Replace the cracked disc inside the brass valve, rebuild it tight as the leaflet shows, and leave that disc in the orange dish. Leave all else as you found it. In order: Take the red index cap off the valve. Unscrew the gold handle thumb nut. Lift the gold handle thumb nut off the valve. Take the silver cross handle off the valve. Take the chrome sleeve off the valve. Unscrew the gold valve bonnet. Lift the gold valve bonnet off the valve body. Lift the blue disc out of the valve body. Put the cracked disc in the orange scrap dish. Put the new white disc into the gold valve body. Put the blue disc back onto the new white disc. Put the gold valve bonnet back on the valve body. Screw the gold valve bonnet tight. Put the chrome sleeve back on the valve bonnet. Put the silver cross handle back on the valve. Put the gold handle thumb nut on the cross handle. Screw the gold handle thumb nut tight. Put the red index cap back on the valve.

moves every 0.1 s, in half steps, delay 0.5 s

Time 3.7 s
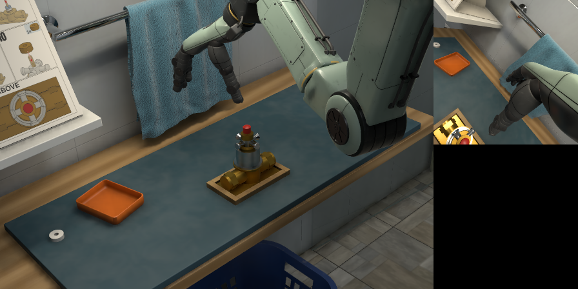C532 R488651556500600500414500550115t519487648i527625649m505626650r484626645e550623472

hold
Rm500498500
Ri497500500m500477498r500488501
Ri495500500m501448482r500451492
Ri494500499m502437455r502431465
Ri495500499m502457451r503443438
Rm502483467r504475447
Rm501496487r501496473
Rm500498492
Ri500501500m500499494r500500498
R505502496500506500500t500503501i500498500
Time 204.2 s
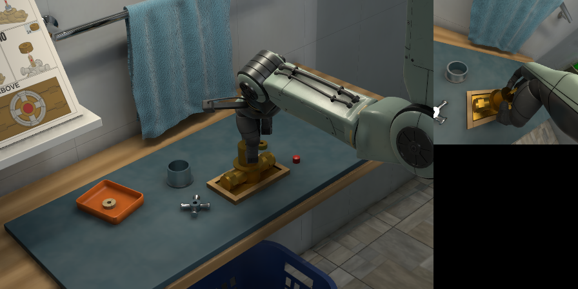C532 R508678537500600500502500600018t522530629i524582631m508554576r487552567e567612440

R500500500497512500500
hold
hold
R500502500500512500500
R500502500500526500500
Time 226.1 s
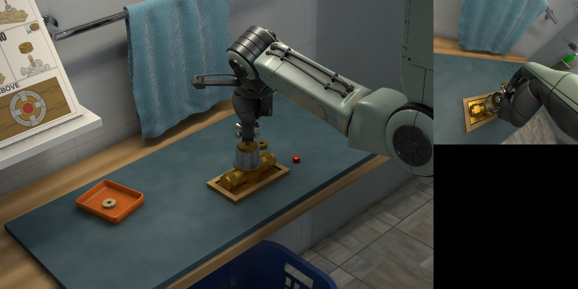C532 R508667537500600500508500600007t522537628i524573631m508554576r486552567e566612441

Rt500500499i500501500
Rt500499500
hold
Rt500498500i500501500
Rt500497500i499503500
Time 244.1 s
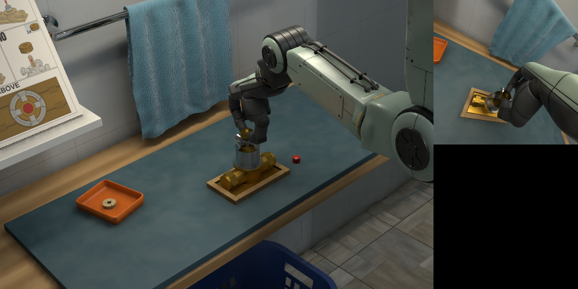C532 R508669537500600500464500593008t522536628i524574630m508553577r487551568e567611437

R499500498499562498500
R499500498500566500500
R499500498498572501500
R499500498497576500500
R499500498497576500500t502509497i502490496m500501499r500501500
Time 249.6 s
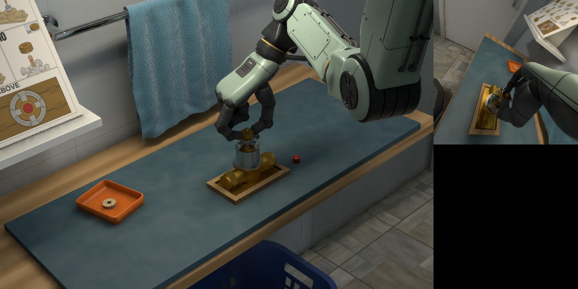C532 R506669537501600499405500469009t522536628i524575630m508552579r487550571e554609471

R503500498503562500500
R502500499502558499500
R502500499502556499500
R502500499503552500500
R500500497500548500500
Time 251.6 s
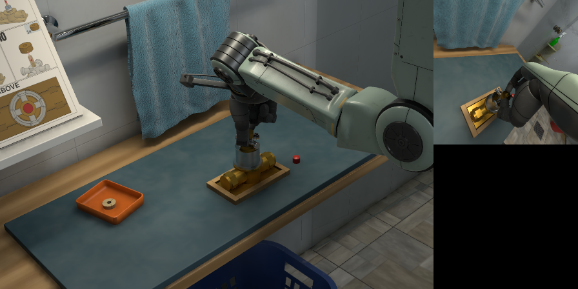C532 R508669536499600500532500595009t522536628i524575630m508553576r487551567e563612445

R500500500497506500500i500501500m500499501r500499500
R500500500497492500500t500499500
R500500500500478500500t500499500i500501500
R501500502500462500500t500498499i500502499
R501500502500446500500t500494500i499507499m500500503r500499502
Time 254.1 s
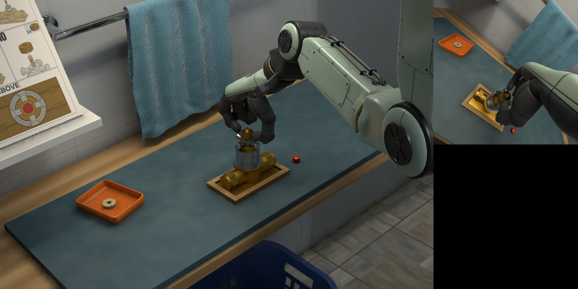C532 R507669537500600500427500568019t522530628i523583630m508552589r487548579e564612439

R499500498497426500500
R499500498497424500500
R497500500499426498500
R497500500499426498500t500503500i500497500
R498500497498426497500t500505500i501496500
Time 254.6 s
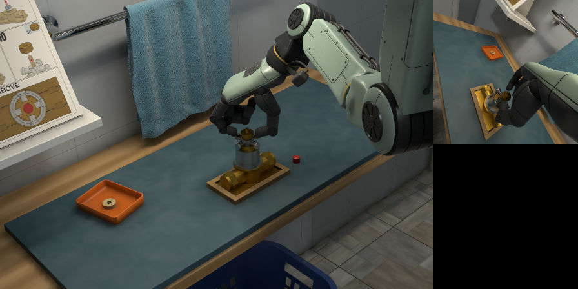C532 R507669538500600501401500513019t522530628i523583630m508552589r487548579e559612453

R500500497498436497500i501496500
R499500498499456498500i501496500
R499498498499476498500i500496500
R500498497i500496501
Rt500497500i500496501
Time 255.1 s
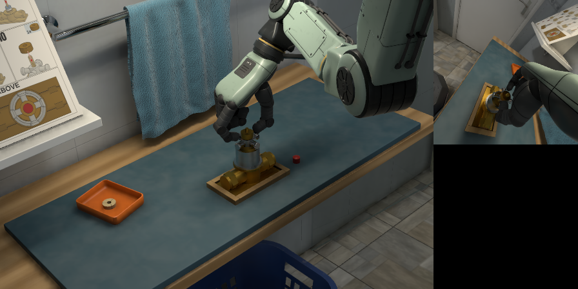C532 R506669537499600501417500444017t522531628i523582630m508552589r487548579e554608474

Ri500495500
Rt500503499i500498498
R501502502500510500500t500508498i501495497m500500497r500501497
R501500502500530500500t501512496i502492495m500500496r500500496
R501500502500550500500i502491496m500500496
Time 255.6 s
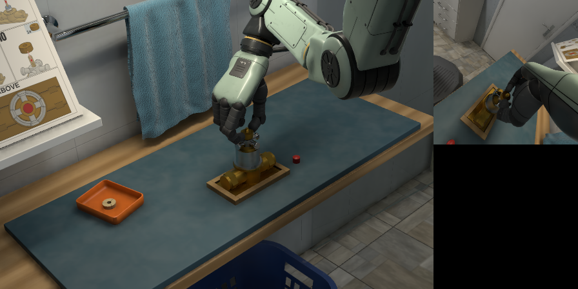C532 R506669537500600500436500423011t522534629i524576631m508552589r487548579e549605483

R501500502500564500500t502510496i502490495m500500496r500500497
R503500500500574500500t501510497m500500496r500500497
R503500500501578502500i501489495m500500496r500500497
R503500500501576502500m500500496r500501497
R503500500502576499500t501510496m500500496r500501497
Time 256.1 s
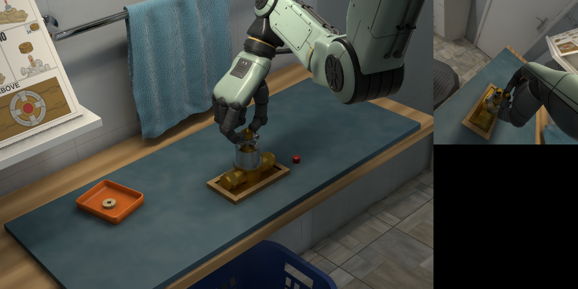C532 R506669537500600500425500434008t522536628i524574630m508552586r487548576e550606480

R503502500502576499500
R503502500503572500500m500501498r500501497
R503500498503568500500
R503500498500564500500
R502502499500558500500m500501499r500502499
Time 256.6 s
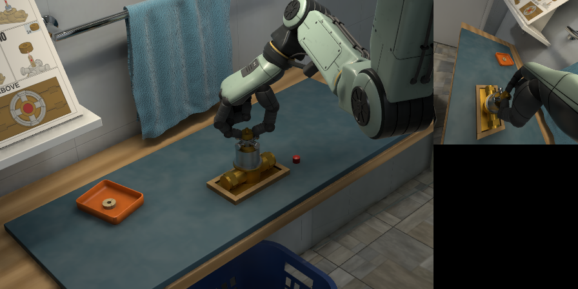C532 R507669537500600499400500499008t522536628i524574630m508552579r487549571e557611462

R502502499502554499500
R502500499502550499500
R502500499502548499500
R500500497502548499500
R500500497500548500500
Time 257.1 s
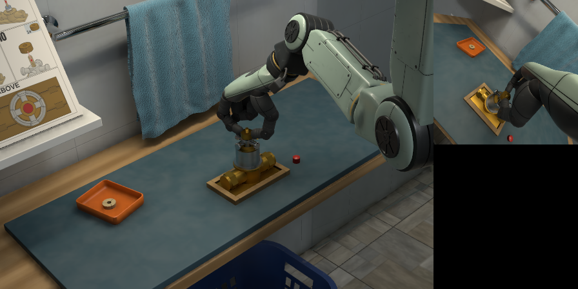C532 R507669537500600499420501560008t522536628i524574631m508553577r487550568e562612444

R502500499500548500500
R500502497500548500500
R500502497500550500500
R500500497500552500500
R500500497499554498500
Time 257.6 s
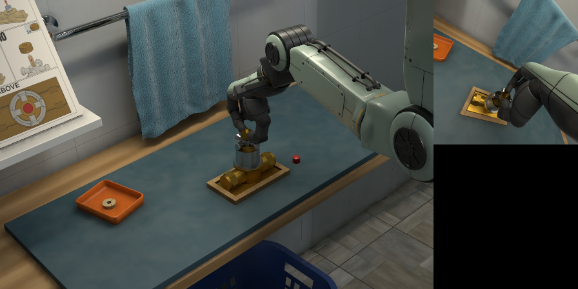C532 R508669537500600500458500591009t522536628i524574631m508554576r487552567e566611437

R500502497499558498500
R500502497500562500500
R500502497500568500500
R498500497497574500500
R498500497497576500500
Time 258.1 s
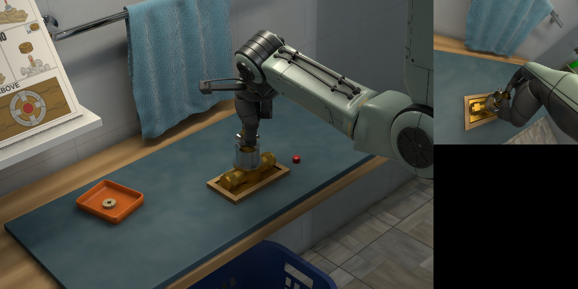C532 R508669537499600500505500600009t522536628i524574631m508554576r487552567e567612440

R499502498497574500500t501508497i502491496
R499500498499552498500t500503499i500497499
R499500498499524498500t500499500i500501500
R500500500498504501500
R500500500498492501500t500499500
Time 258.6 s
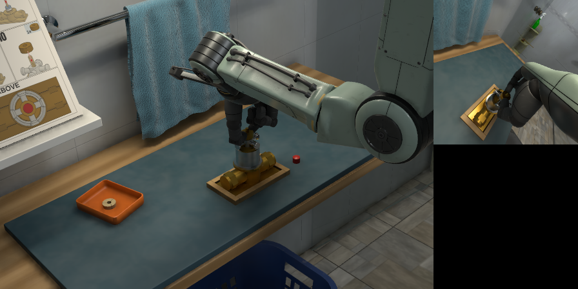C532 R508669536499600500565500576009t522536628i524574631m508554576r487552567e557612451

R500500500500476500500t500499500i500501500
R501502502500460500500t500497500i499503500
R501502502500444500500t500493500i499508500m500499503r500499503
R501500502500432500500t500493500i499507499m500498508r500498506
R501498502501428502500t500497500i500504499m500498509r500499506
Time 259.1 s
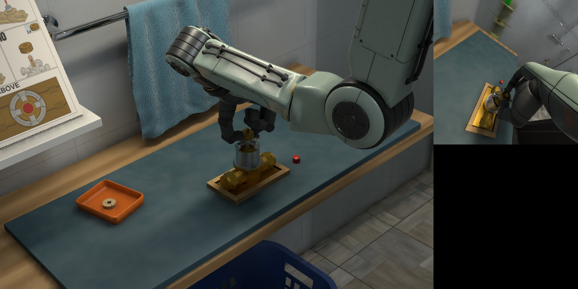C532 R508669536500600500585500553011t522535628i524576631m508554576r487552567e548611459

R502498503501428502500t500501500m500500507r500499506
R501500502501432502500i500499500m500500505r500499506
R500500503501438502500m500500504r500498505
R500500503501444502500
R498498501501448502500
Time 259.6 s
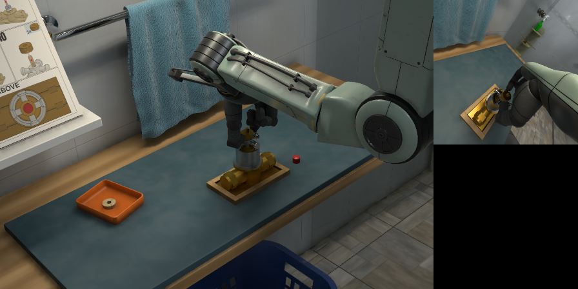C532 R508669536501600499550500587021t522528628i523583630m508552582r487550572e557612451

R498498501501450502500
R500500503501452502500
R500500503500454503500
R498500501500452503500
R498500501501452502500
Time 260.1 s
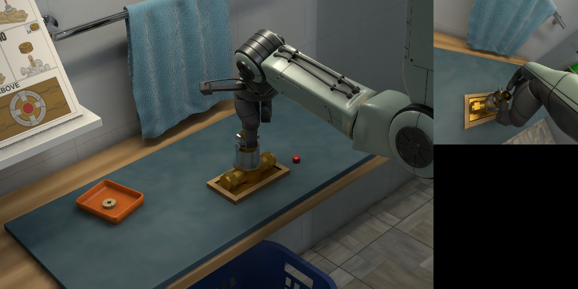C532 R508669537501600499497501600019t522529628i523583630m508552589r487548579e567612440

R500500503500452500500
R500498503500452500500
R498500501500450500500
R500502500500446500500
R498500501498440501500
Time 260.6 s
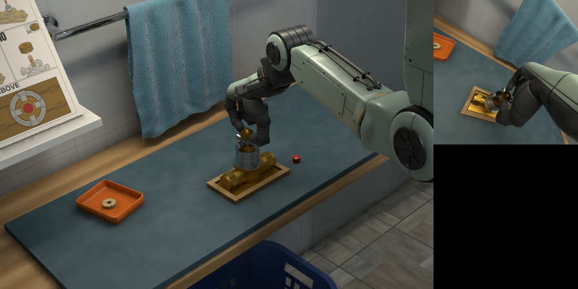C532 R507669537500600500447500585019t522529628i523583630m508552589r487548579e566611437

R498500501497434500500
R498500501499430498500
R497500500499428498500
R497500500499426498500
R499500498497424500500
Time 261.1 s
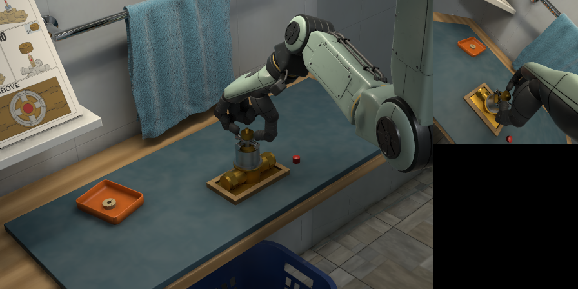C532 R507669537500600501413500550019t522529628i523583630m508552589r487548579e562612443

R499500498497424500500
R497500500498426497500t500503500i500497500
R499500498498426497500t500504500i500496500
R499500498499438498500t500504500i501496500
R499498498499458498500t500503500i501496500
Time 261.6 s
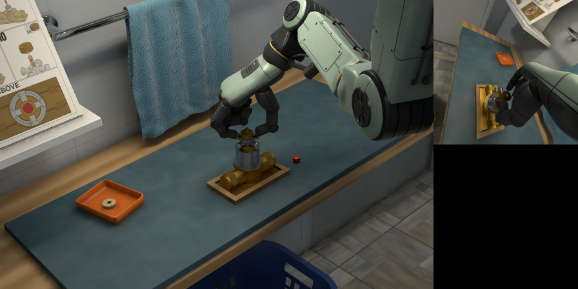C532 R506669537500600501401500483019t522529628i523583630m508552589r487548579e557611462

R500498497499478498500i500496500
Rt500499500i500496500
Ri499500500
Rt500504498i500497498m500500499r500500499
Rt501508497i502493497m500500496r500500496
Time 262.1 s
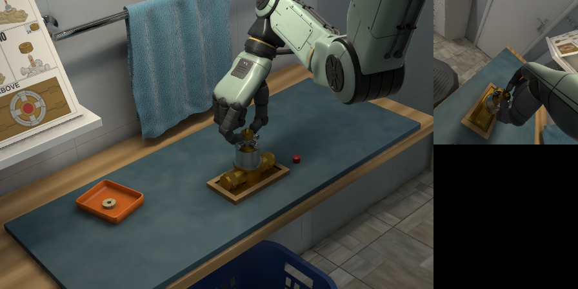C532 R506669537499600501432500427013t522533628i523579630m508552589r487548579e550606480

R500500500499512498500t501510496i502490496
R500500500499532498500m500500496r500500496
R503500500500552500500t501510497i501490496m500500496r500500497
R503500500501566502500t501510497m500500496r500500497
R503500500503574500500m500500496r500501497
R501500502502576499500m500500496r500501497
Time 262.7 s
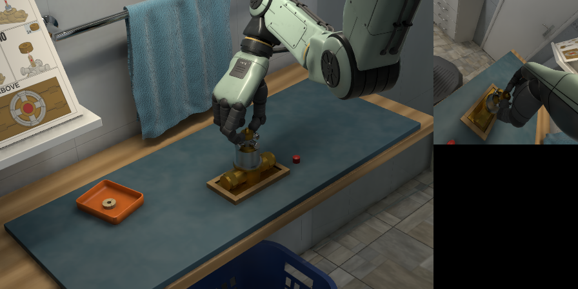C532 R506669537500600500436500423010t522535628i524575630m508552588r487548578e549605483

R503500500500578500500
R503502500501578502500m500501497r500501497
R503502500503576500500
R502500499503572500500
R502500499503568500500t503510496m500501499r499502499
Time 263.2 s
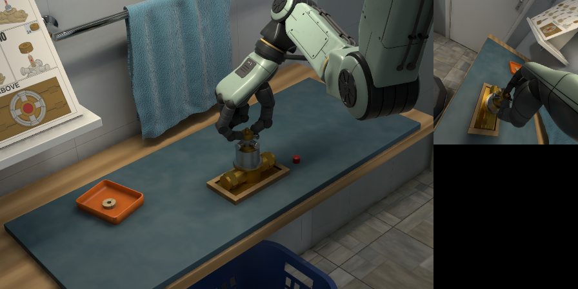C532 R506669537500600500407500464008t521536628i524574630m508552581r487549572e555609470

R502500499500562500500
R502500499500558500500
R502500499503554500500
R502500499503550500500
R502500499502548499500
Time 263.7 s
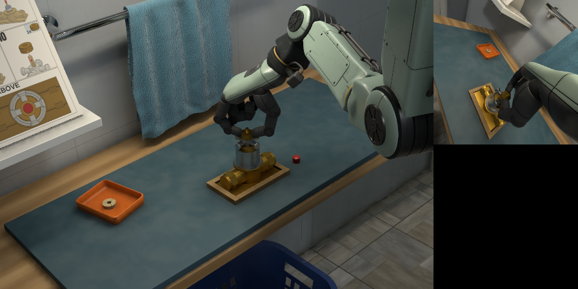C532 R507669537500600499406500535008t521536628i524574630m508553577r487550568e560612449

R500500497502548499500
R500500497502548499500
R502500499500546500500
R500500497500548500500
R500500497502550499500
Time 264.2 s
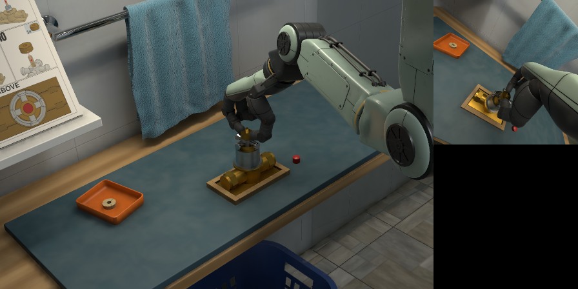C532 R507669537499600499438500579009t522536628i524574630m508554576r486552567e565612438

R499500498500552500500
R499500498499556498500
R500502497499560498500
R499502498500562500500
R499502498500568500500
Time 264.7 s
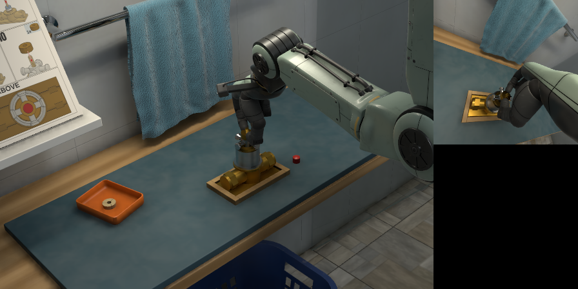C532 R508669537500600500480500598009t522536628i524574630m508554576r486552567e568611438

R499500498499574498500
R499500498497576500500
R499500498497572500500t501507497i501493497
R499500498497550500500t501502499i501497499
R499500498497524500500t500499500i500501500
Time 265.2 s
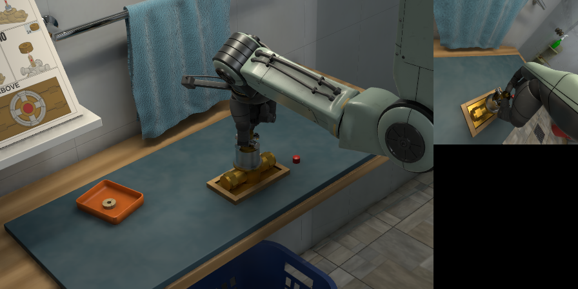C532 R508669536499600501535500594009t522536628i524574630m508554576r486552567e563612445

R500500500497504500500
R500500500499490498500t500499500
R501500502499474498500t501499500i500501500
R501502502500458500500t500497500i499503500
R501502502500442500500t500493501i499507500m500499504r500498503
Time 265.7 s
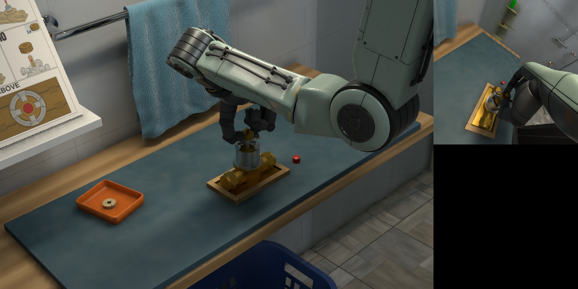C532 R507669536499600501584500554009t522536628i524575630m508554576r486552567e549611458

R503500500500432500500t500492501i499507499m500499507r501497507
R501500502501428502500t500498500i499504500m500500507r501497508
R501500502501428502500m500500507r500499507
R501500502501434502500i500499500m500499506r500500505
R500500503501440502500i500499500m500499505r500500503
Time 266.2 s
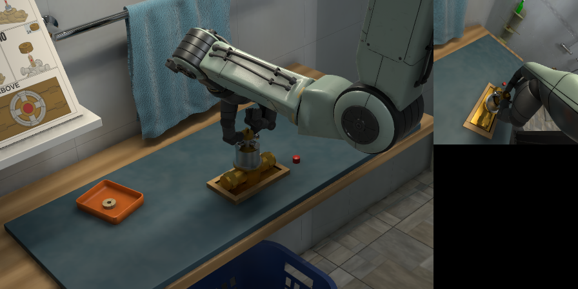C532 R508669536500600500574500567013t522534629i523578631m508554576r486552567e552611455

R500498503501444502500t500501500
R498498501501448502500r500500501
R498500501501450502500
R500500503501452502500
R500500503500452503500
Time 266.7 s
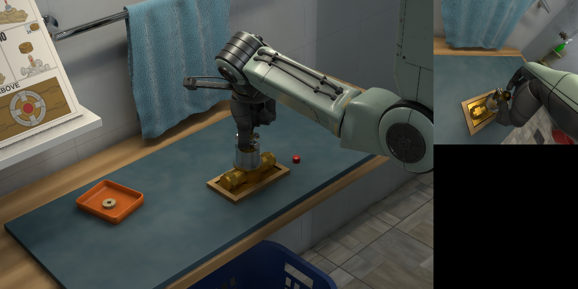C532 R508669536501600499518501598020t522529629i523584630m508553587r486549578e565612443

R500500500500452503500
R500500500500452500500
R498500501500452500500
R498498504500452500500
R500500503500450500500
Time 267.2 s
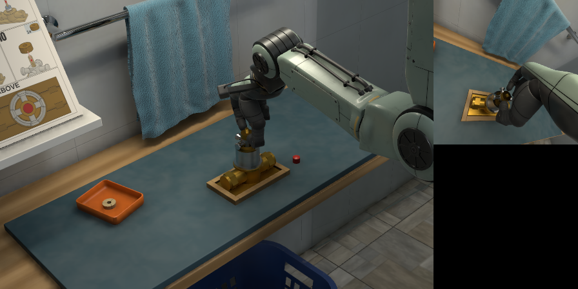C532 R508669537501600500468500595019t522530629i523583630m508552589r487549580e567611437

R498500501498444501500
R497500500498440501500
R498500501500436500500
R498502501499430498500
R497500500499426498500
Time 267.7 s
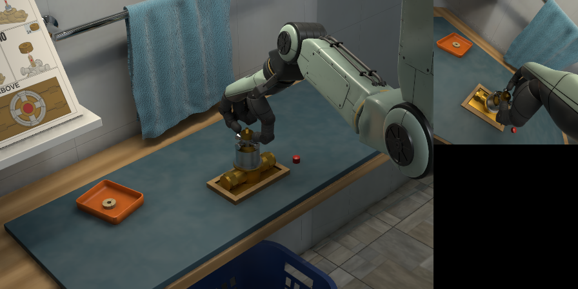C532 R507669537500600500428500570019t522530629i523583630m508552589r487549580e564612440

R497500500499426498500
R499500498497426500500
R499500498496424498500i500499500
R499500498498424497500t500504500i500496500
R498500497499426498500t500505500i500495500
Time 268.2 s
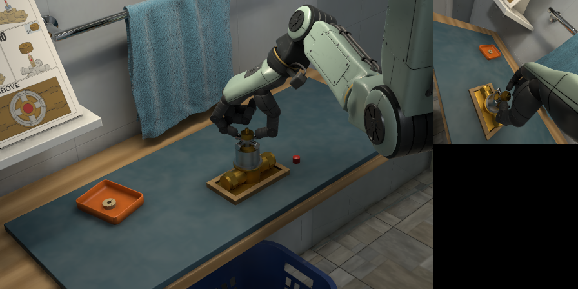C532 R507669537500600501402500517019t522530629i523583630m508552589r487549580e559612454

R499500498499442498500i500495500
R499498498498462497500i500495500
R500498497499480498500t500497500i501495500
R499500498499492498500t500498499i500499499
R500500500t501503498i501496498m500500498r500500498
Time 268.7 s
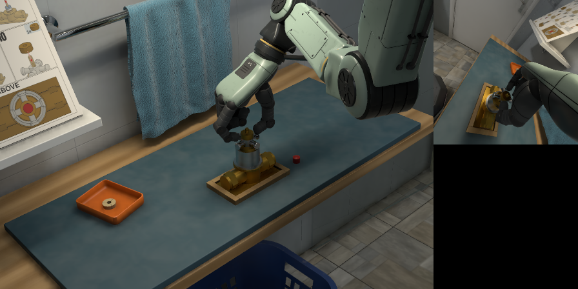C532 R506669537500600501415500448017t522531629i523582630m508552589r487549580e553608475

Rt501509497i501493496m500500496r500500496
Rt501510497i502491496
R500500500500514500500m500500496r500500497
R501500502500534500500t501510497i502489496m500500496r500500497
R503500500500554500500m500500496r500500497
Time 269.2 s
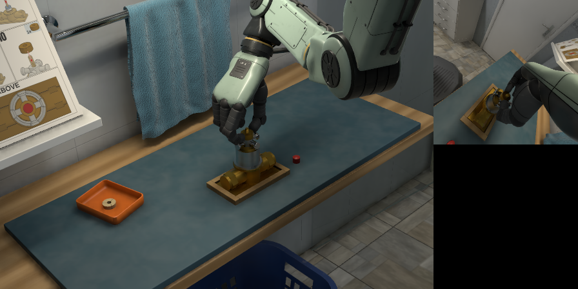C532 R506669537500600500437500423013t522532629i524575631m508552589r487549580e549605483

R503500500500568500500m500500496r500501497
R503502500500576500500t501510496m500500496r500501497
R503502500503578500500
R504502499503576500500m500501497r500501497
R504502499501576502500
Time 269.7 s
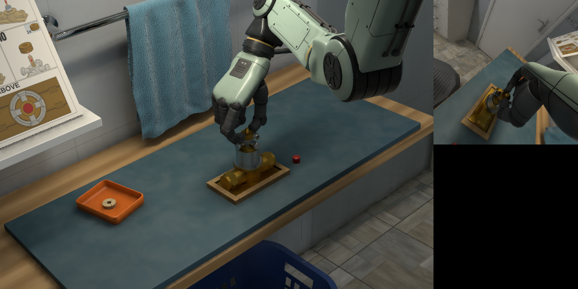C532 R506669537500600500428500431009t522536628i524575630m508552583r487549574e550606481

R503502498500576500500
R503502498502572499500m500501499r500501498
R503502498503566500500
R503502498503562500500
R502502499502558499500
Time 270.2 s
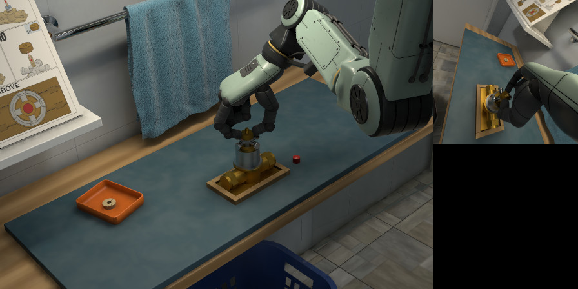C532 R506669538500600500400500494009t522536628i524574631m508553577r487550570e557611461

R500502497500554500500
R500502497500550500500
R500502497502548499500
R500502497502548499500
R500502497502548499500
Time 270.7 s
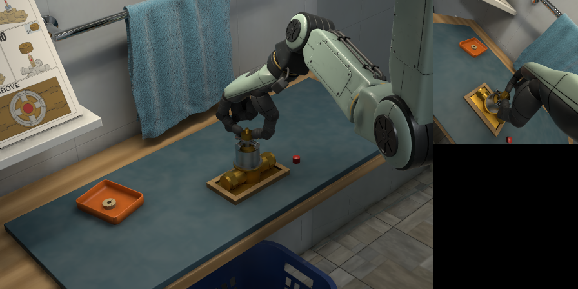C532 R507669538500600499415500553009t522536628i524574631m508554576r486551567e562612443

R500502497502548499500
R500502497500548500500
R500502497500548500500
R500502497499550498500
R500502497499554498500
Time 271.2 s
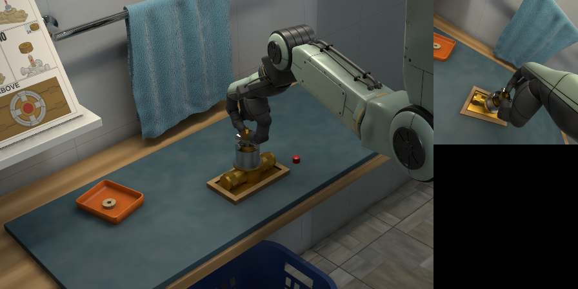C532 R508669537500600499451500587009t522536628i524574631m508554576r486551567e566611437

R499502496499558498500
R498502497499564498500
R498502497499570498500
R498502497499574498500
R498502497499576498500
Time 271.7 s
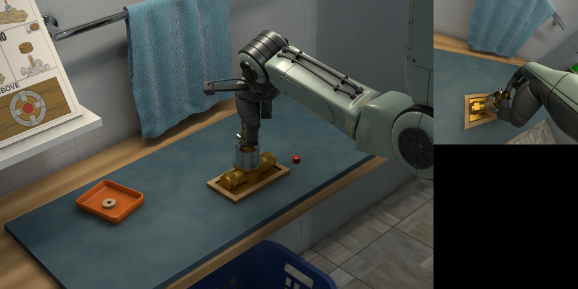C532 R508669537499600500501500600009t522536628i524574631m508554576r486551567e567612440

R498502497499572498500t501507497i501491496
R497500500497548500500t500502499i500497499
R497500500496522498500t500499500i501500500
R500500500497504500500i500501500
R500502500497490500500t500499500
